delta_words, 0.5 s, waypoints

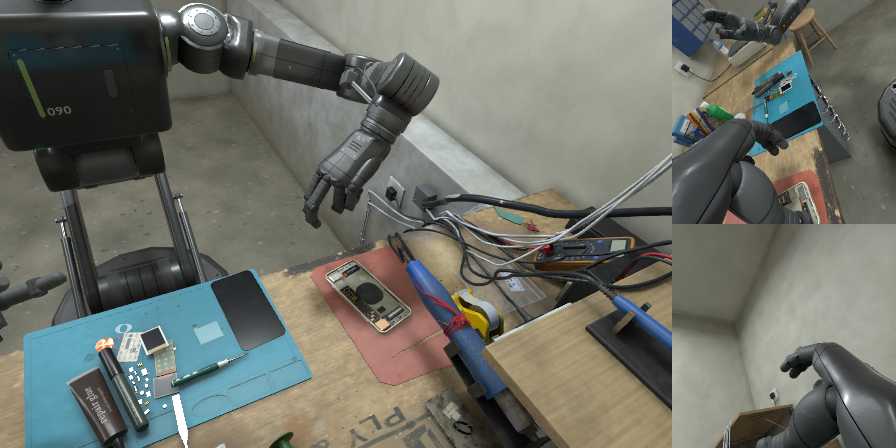R -264 334 262, 86 -31 41, 2 -78 -63, 80, tips 15 -1 124, 23 94 125, 6 94 125, -10 40 66, -21 39 60. L 45 437 536, 0 100 0, 73 0 68, 76, tips 15 -2 124, 24 -92 126, 6 -92 125, -10 -40 66, -21 -39 60. Camera 568, 7 66 75, 99 -11 0

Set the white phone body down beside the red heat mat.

done
